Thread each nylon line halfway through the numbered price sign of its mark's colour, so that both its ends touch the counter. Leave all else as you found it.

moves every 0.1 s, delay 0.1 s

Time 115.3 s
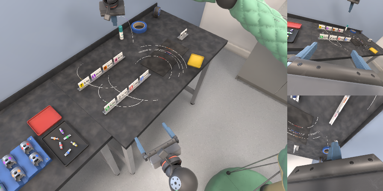C555 R459649458496596528401500487000e587602442 L507671324455521587588492547110e542685153

R461532487500493501500
R466535485500493501500
R471538481500493501500
R474541479500492500500e465525471
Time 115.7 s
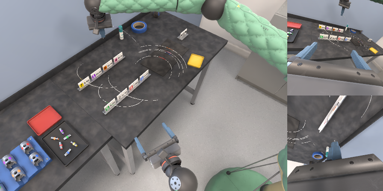C555 R443664453493596527403500477000e574610432 L507671324455521587588492547110e542685153

R478542478500492500500
R479542477500493501500
R480543477499492501500
R481541479499491500500
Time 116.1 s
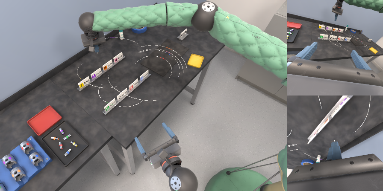C555 R434683444491596526406500467000e566619425 L507671324455521587588492547110e542685153

R482540481498491499500
R484535483498491499500e473531467
R488531487498491499500e476528469
R492525490498492500500e478525473
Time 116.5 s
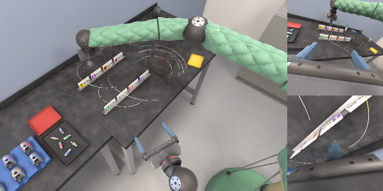C555 R426699437489597522411500455000e558628417 L507671324455521587588492547110e542685153

R496519494498495500500e482522476
R498513496499497500500
R500508498
R501502499 L501498499
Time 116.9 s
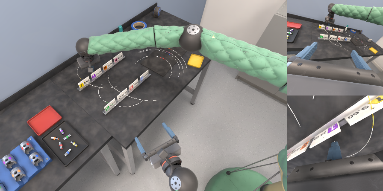C555 R424708435488598519414500449000e556633414 L507671324455521587588492547110e542685153

R502499499
hold
hold
R502498499500500500518
hold
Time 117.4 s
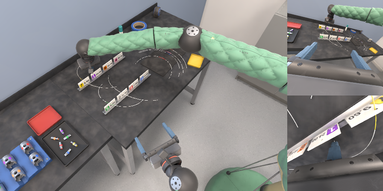C555 R424708435488598519414499449000e556633414 L507671324455521587588492547110e542685153

hold
hold
R501496499
R501492500
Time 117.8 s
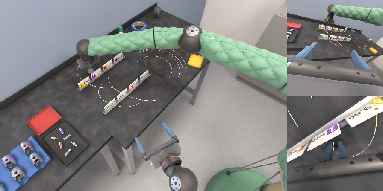C555 R424709435488598518414499449018e556633414 L507671324455521587588492547110e542685153

R500489503502502501500
R499488508504507502500
R497489512506511503500
R496491515508514503500
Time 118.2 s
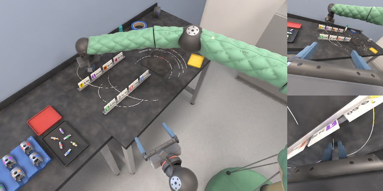C555 R423706437488597522411500454018e555631413 L507671324455521587588492547110e542685153

R497493514509515503500
R499494511507512503500
R500495507505508502500
hold
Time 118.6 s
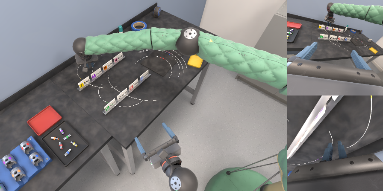C555 R421704443489593534404500471018e552632408 L507671324455521587588492547110e542685153

R502497499
hold
hold
R504500498498501500494
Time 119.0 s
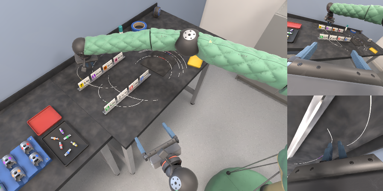C555 R421704444490593535404500473018e552632408 L507671324455521587588492547110e542685153

R506502497495501499500
R508505497491502498500
R509507497490502497500
R509508497492502498500
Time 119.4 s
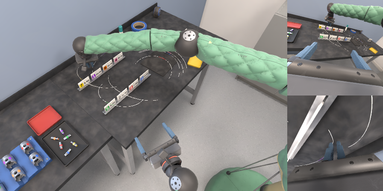C555 R422705443492596527403499475012e551635406 L507671324455521587588492547110e542685153

R507506496495501499500
R505502497
R504501497
hold
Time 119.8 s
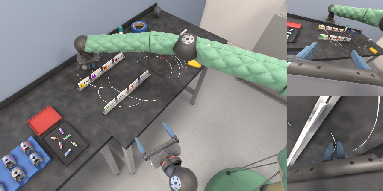C555 R423709443494598521403499476012e551637406 L507671324455521587588492547110e542685153

hold
R504499498500500500488
hold
hold
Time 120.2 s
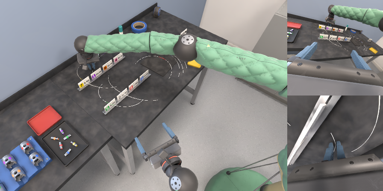C555 R423709443494598521403500476000e551637405 L507671324455521587588492547110e542685153

hold
hold
hold
R502495497501499500500
R502492497503497501500
